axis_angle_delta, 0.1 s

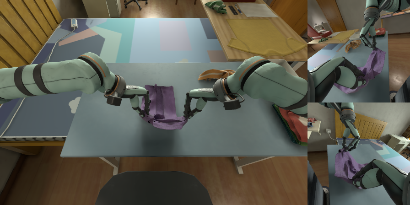R 334 -110 986, -38 24 -89, 74 65 -14, 0, tips 12 36 104, 19 45 106, 4 34 102. L 342 29 986, -39 -23 -89, -71 69 13, 0, tips 13 -31 105, 18 -43 106, 5 -44 105. Base. Head 0 50. Camera 126 0 1371, 55 0 -83, 0 -100 0

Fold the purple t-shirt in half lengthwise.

right position: 0.2 0.0 -0.1; thumb: 0.5 2.8 -1.6; index: -0.3 -2.2 -1.1; middle: 0.1 -0.4 -0.3
left position: 0.2 0.0 -0.1; gripper: 0.0; thumb: 0.4 -3.1 -1.6; index: -0.3 2.2 -1.2; middle: -0.1 0.8 -0.4
base: 0.0 0.0 0.0
head: 0.1 -0.2
